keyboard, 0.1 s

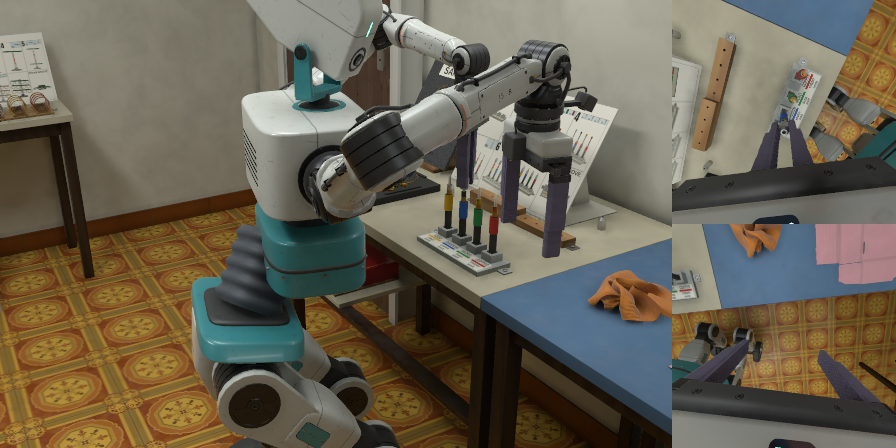R 288 475 1092, 0 100 0, 25 0 -97, 128. L 266 557 1564, 0 100 0, -52 0 -85, 18. Base. Camera 718, -1 39 92, 100 2 0

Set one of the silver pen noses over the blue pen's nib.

L> f4 x18
